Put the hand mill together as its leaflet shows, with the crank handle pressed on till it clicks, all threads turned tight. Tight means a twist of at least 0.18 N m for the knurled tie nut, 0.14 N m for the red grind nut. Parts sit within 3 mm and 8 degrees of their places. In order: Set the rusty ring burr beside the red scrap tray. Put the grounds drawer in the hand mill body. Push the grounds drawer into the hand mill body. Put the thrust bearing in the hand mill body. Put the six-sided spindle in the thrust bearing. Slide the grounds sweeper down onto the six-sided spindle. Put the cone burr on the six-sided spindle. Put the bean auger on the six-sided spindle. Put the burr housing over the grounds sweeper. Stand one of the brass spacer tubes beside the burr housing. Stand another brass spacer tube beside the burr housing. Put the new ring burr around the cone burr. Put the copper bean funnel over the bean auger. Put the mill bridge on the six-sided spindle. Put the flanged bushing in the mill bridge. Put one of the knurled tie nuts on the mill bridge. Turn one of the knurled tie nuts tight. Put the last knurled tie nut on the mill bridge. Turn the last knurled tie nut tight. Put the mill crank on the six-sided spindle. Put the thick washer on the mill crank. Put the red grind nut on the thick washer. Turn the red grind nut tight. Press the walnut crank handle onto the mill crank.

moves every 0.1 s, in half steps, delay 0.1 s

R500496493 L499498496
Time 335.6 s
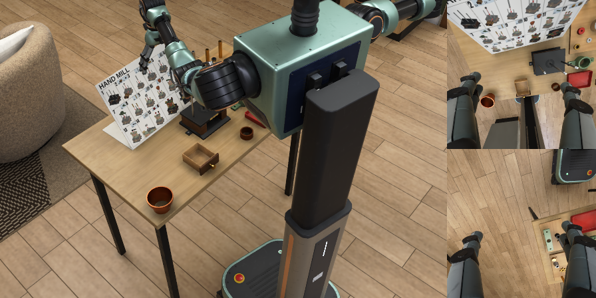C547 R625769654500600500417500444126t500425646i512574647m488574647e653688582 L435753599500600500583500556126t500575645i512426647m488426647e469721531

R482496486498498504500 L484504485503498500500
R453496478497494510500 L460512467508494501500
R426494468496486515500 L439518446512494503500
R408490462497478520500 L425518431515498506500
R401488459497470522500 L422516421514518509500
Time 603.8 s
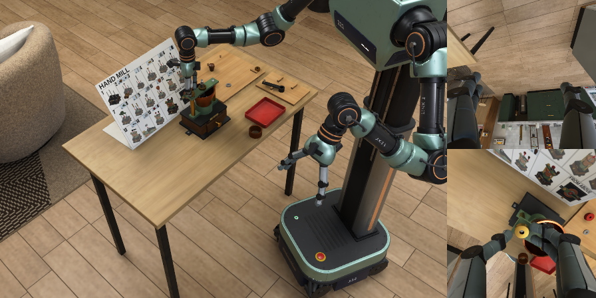C547 R459791604501600500501500600029t500476646i512522647m488523647e536737624 L544743446462589476553500415126t500575645i512426647m488426647e631737455

R504498502500384500500
R504498502500384500500
R504498502498386501500
R503498500498384501500
R502498503500382500500
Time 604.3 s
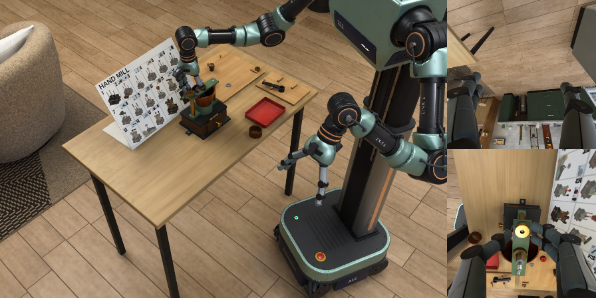C547 R460791604501600500413501549030t500476646i512523647m488523647e537737624 L544743446462589476553500415126t500575645i512426647m488426647e631737455

R501498502500384500500
R503498500500386500500
R503498500500384500500
R502498503500384500500
R502498503500384500500
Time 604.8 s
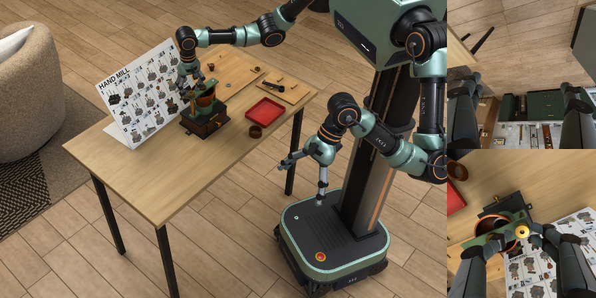C547 R460791605500600501416501446030t500476646i512523647m488523647e537737624 L544743446462589476553500415126t500575645i512426647m488426647e631737455

R502498503500386500500
R501498502500384500500
R501498502500382500500
R501498502500382500500
R501498502500384500500
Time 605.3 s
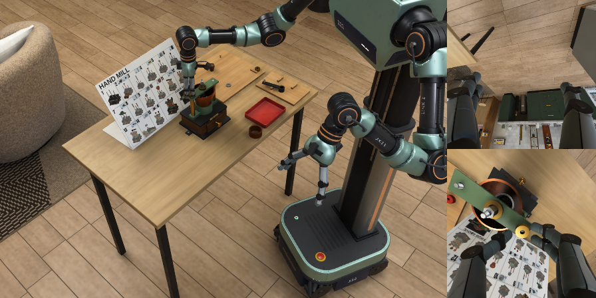C547 R460791605500600501495501400030t500476646i512523647m488523647e537738624 L544743446462589476553500415126t500575645i512426647m488426647e631737455

R501500502500386500500
R500504500500386500500
R500506500500386500500t500504500i500496500m500497500
R500508500500382500500t500506500i500495500m500495500
R500508500500386500500i500495500m500495500
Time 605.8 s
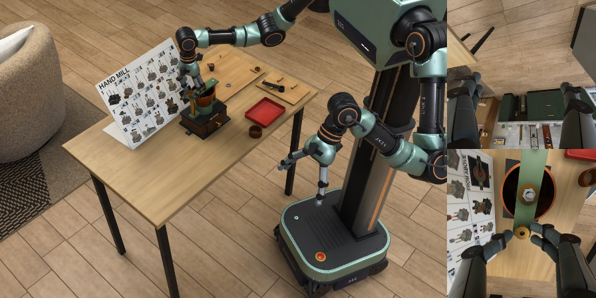C547 R459793605500600500590500456027t500478646i512521647m488522647e537737624 L544743446462589476553500415126t500575645i512426647m488426647e631737455

R503506500500420500500t500506500i500495500m500495500
R503502500500468500500t500506500i500495500m500495500
Rt500501500i500495500m500500499
Rt500503499i500499499m500498499
R504500502498502501500t500508497i500496498m500494498
R503498500498538501500t500512495i500493497m500492498
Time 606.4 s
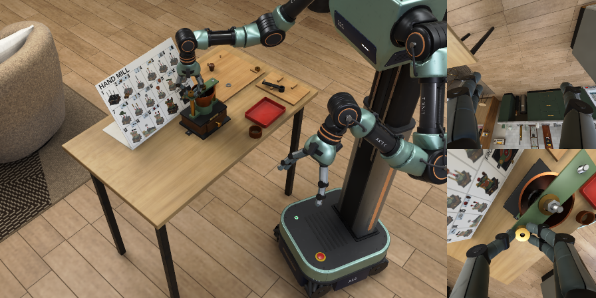C547 R459794605500600500600500501018t500482646i512516647m488518646e537737623 L544743446462589476553500415126t500575645i512426647m488426647e631737455

R504498502500584500500m500492498
R504498502500610500500
R504498502500614500500t500511496i500493498m500492498
R504498502500616500500t500513495i500492497m500491497
R506498501500616500500t500514495i500491497m500490497
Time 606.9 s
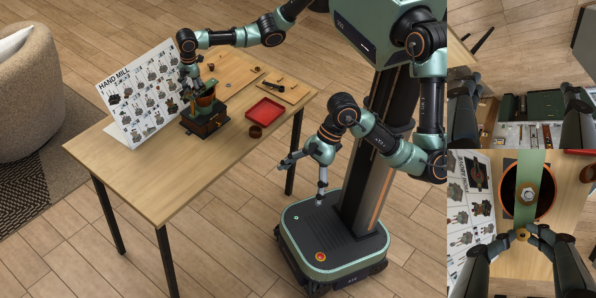C547 R459794605499600500576501435015t500484646i512515646m488517646e537738624 L544743446462589476553500415126t500575645i512426647m488426647e631737455

R504498499500614500500
R504498499500616500500
R504498499500618500500
R502498499500618500500
R502498499500616500500
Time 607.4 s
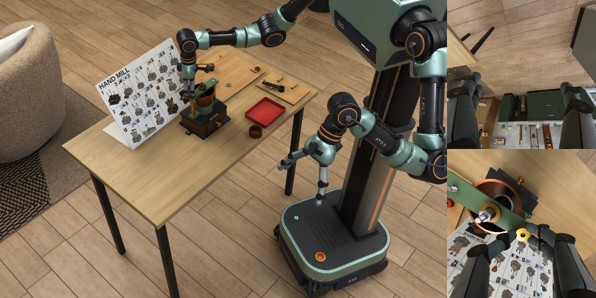C547 R460794605500600501480501402015t500484646i512515646m488517647e538738624 L544743446462589476553500415126t500575645i512426647m488426647e631737455

R502498499500616500500
R502498499500618500500
R500498500498616501500
R500498500500616503500
R500498500500614500500
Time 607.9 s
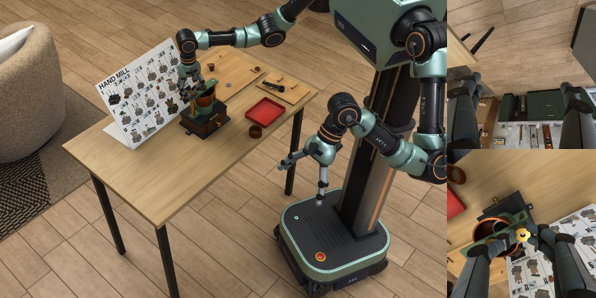C547 R460794605501600500404501471015t500484646i512515646m488516646e537738623 L544743446462589476553500415126t500575645i512426647m488426647e631737455

R500498500500618500500
R498498501500618500500
R500498503500614500500
R500498503500616500500
R500498503500616500500
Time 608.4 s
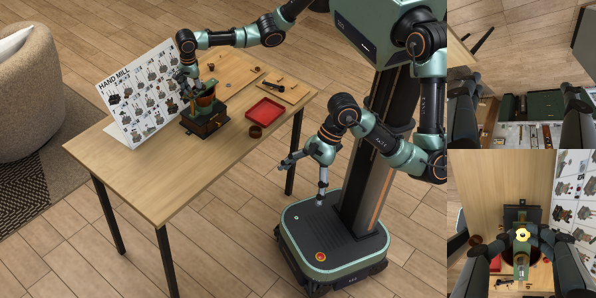C547 R460794604501600500429501570015t500484646i512515646m488516647e537737623 L544743445462589476553500415126t500575645i512426647m488426647e631737455

R500498503501616502500
R501498504501614502500
R501498504500614500500
R501498504500618500500
R502498503500616500500t500506498i500496499m500496499
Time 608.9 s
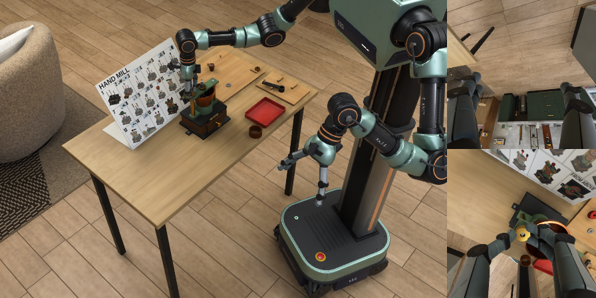C547 R459794604500600499527501596015t500484646i512515646m488516647e537737623 L544743445462589476553500415126t500575645i512426647m488426647e631737455

R502498503500614500500t500499500i500501500m500501500
R502496503500564500500t500498500i500502500m500502500
R504492502500476500500t500497500i500503500m500503500
R503488500500408500500t500497500i500504500m500504500
R503486500500386500500t500494499i500506500m500506500
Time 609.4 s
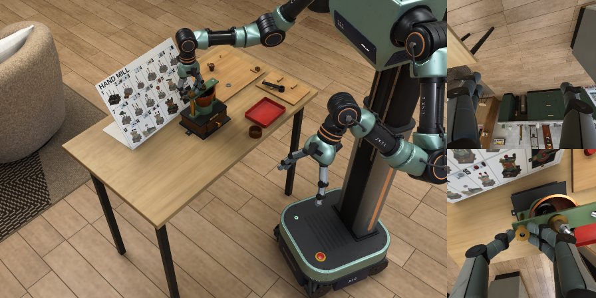C547 R459794605500600499577500564020t500481646i512517647m488519647e537737624 L544743446462589476553500415126t500575645i512426647m488426647e631737455

R503488500500384500500m500503500
R503494500500382500500t500497500
R503498500500384500500
R504498499500384500500
R504498499500384500500t500501500
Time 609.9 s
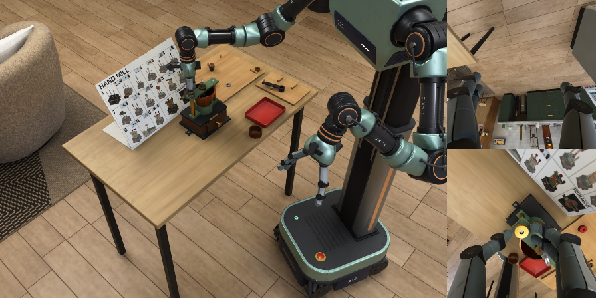C547 R459792604500600500481500598031t500475646i512523647m488523647e537737624 L544743446462589476553500415126t500575645i512426647m488426647e631737455

R503498500500382500500
R504498502500386500500
R504498502500386500500
R504498502500382500500
R501498502500384500500
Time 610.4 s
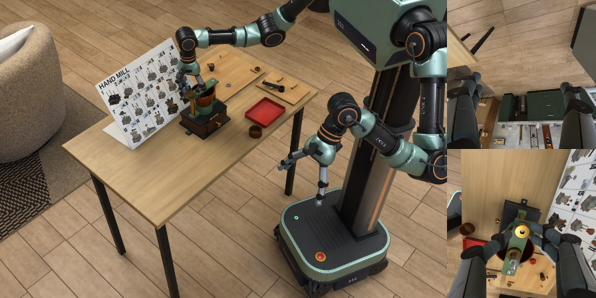C547 R460792604500600501405500531030t500476646i512523647m488523647e537737623 L544743446462589476553500415126t500575645i512426647m488426647e631737455

R501498502500386500500
R501498502499386498500
R502498503500384500500
R502498503500384500500
R502498503500384500500
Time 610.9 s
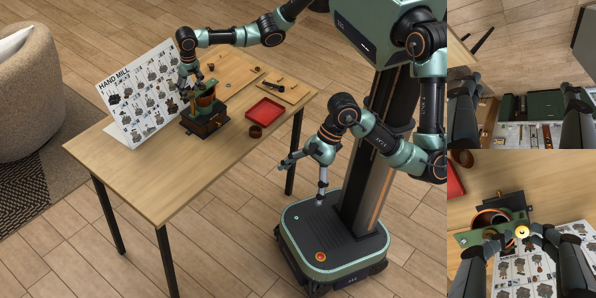C547 R460792605500600501427500431030t500476646i512523647m488523647e537738624 L544743446462589476553500415126t500575645i512426647m488426647e631737455

R501498502500382500500
R501498502500386500500
R501498502500384500500
R501498502500384500500
R500500500500384500500
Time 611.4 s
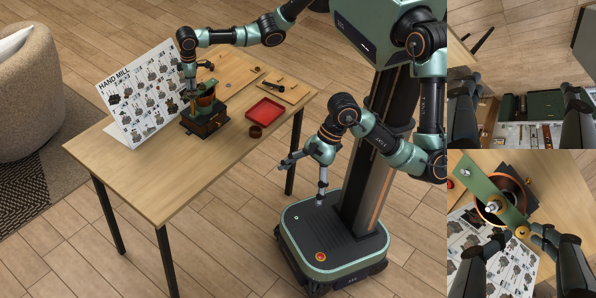C547 R460792605500600500514500401030t500476646i512523647m488523647e537738624 L544743446462589476553500415126t500575645i512426647m488426647e631737455

R500504500500384500500
R500506500500384500500t500506500i500495500m500494500
R501508502500384500500
R501508502500396500500t500506500i500495500m500494500
R503504500498442501500t500506500i500495500m500494500
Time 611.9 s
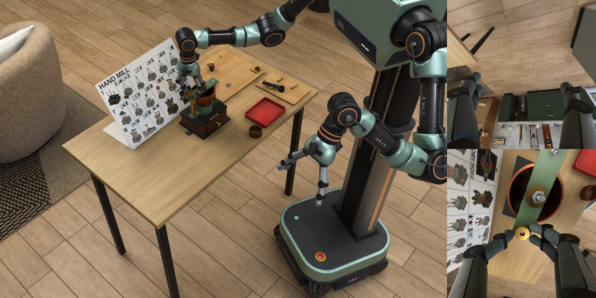C547 R459793605500600500594500465025t500479646i512521647m488521647e537737624 L544743446462589476553500415126t500575645i512426647m488426647e631737455

Rt500501500i500495500m500499500
R503500500500498500500i500495500
Rt500504499i500499500m500497499
Rt500510497i500497499m500492498
R501498502500514500500t500515494i500493497m500488496
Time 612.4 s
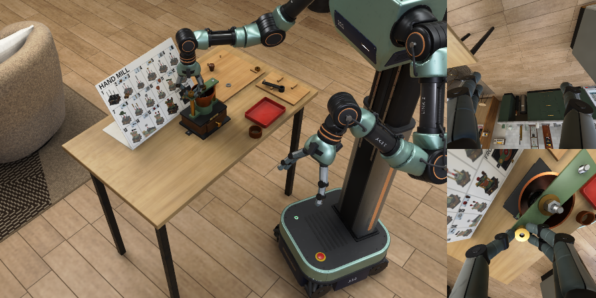C547 R459794605500600500600500502018t500481646i512515647m488518647e537737624 L544743446462589476553500415126t500575645i512426647m488426647e631737455

R503498500500556500500t500522490i500486494m500483493
R504498502500596500500t500526487i500482492m500479491
R504498502500614500500m500478491
R504498502500618500500t500527485i500481491m500478490
R506498501501614502500t500530483i500479490m500475489
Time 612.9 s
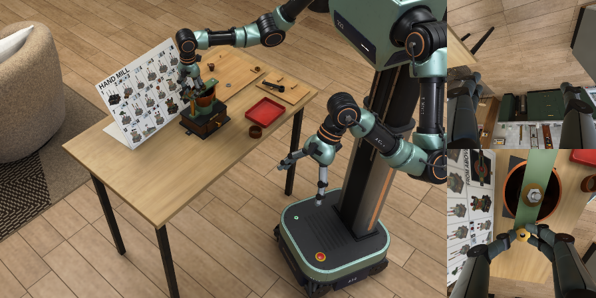C547 R459794605500600500583500445014t500484645i512514646m488516647e537738624 L544743446462589476553500415126t500575645i512426647m488426647e631737455

R504498499501614502500t500532481i500476488m500473487
R504498499500616500500
R503496500500616500500
R503496500500616500500i500477489
R502496499500614500500
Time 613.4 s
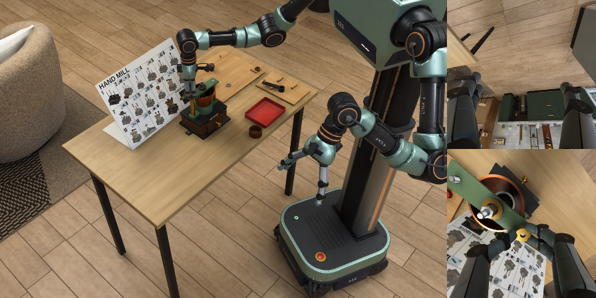C547 R460794605500600501492501400013t500485645i512514646m488516647e537738624 L544743446462589476553500415126t500575645i512426647m488426647e631737455

R502496499500614500500
R502496499500616500500
R502498499500616500500
R500498500501616502500
R500496500501616502500
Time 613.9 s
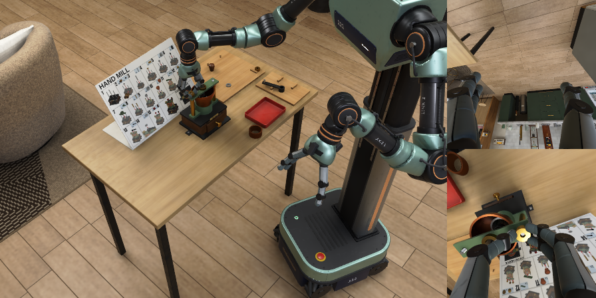C547 R460795605501600500409501459013t500485645i512514646m488516646e537738623 L544743446462589476553500415126t500575645i512426647m488426647e631737455

R500496500500618500500
R498498501500618500500
R500498503500614500500
R500496503500616500500
R500498503500618500500
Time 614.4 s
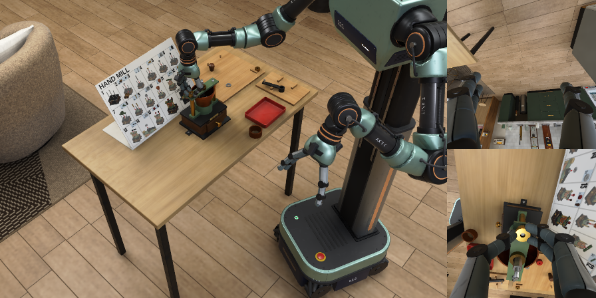C547 R460795604501600500420501560013t500485645i512514646m488516646e537737623 L544743445462589476553500415126t500575645i512426647m488426647e631737455

R500498503500618500500
R501496504501616502500
R501498504501618502500
R501498504500616500500
R501496504500618500500t500525487i500482492m500480491
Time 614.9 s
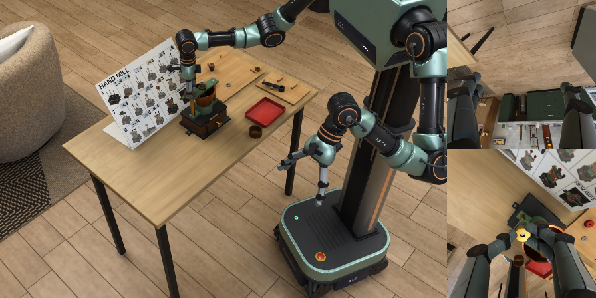C547 R459795604500600500514500599013t500485645i512514646m488516646e537737623 L544743445462589476553500415126t500575645i512426647m488426647e631737455

R502498503500618500500t500509497i500494498m500493498
R504496505500604500500t500499500i500501500m500501500
R504494502500530500500t500498500i500502500m500502500
R504492502500444500500t500497500i500503500m500503500
R503488500500396500500t500497500i500504500m500504500
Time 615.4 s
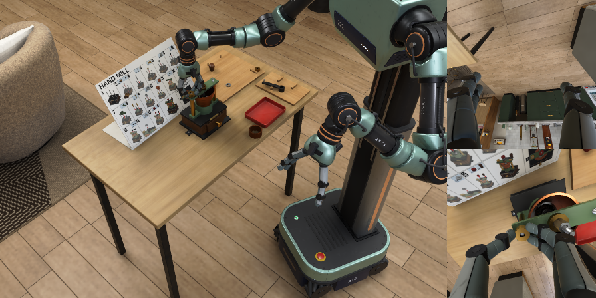C547 R459794605500600500582500557018t500481646i512516646m488518647e537737623 L544743446462589476553500415126t500575645i512426647m488426647e631737455

R503488500500384500500t500495499i500506500m500505500
R504490499500382500500t500496499
R504494499500382500500
R503498500500384500500t500499500
R503500500499384498500
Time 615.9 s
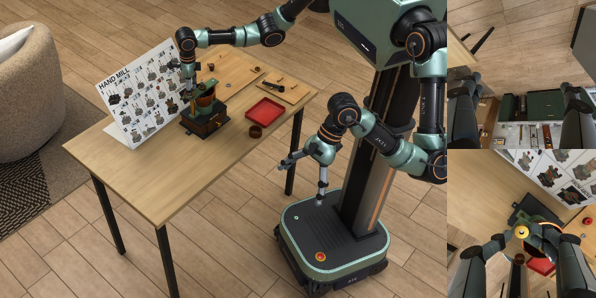C547 R459792604500600500495500600030t500476645i512522646m488523647e537737623 L544743446462589476553500415126t500575645i512426647m488426647e631737455

R503498500499386498500
R503498500500384500500
R504498502498384501500
R504498502500384500500
R502498503500384500500
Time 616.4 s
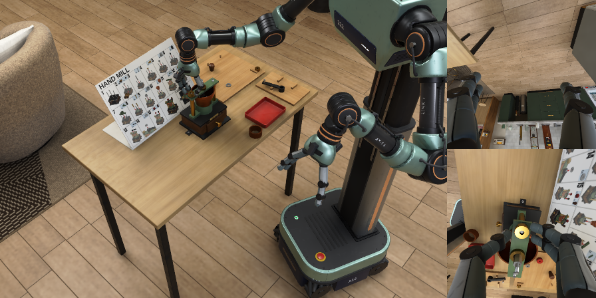C547 R460792604501600500410500543030t500475645i512522646m488523647e537737623 L544743446462589476553500415126t500575645i512426647m488426647e631737455

R501498502500384500500
R502498503500382500500
R504498502500386500500
R501498502500386500500
R501498502500382500500
